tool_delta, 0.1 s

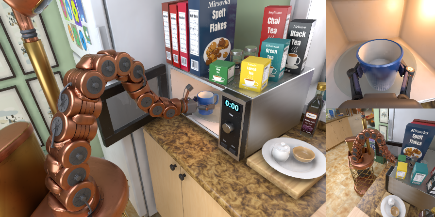R 168 547 929, 89 19 42, 42 0 -91, 76. Camera 657, -5 52 86, 100 9 0

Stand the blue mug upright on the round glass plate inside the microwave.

R503492521504500499490
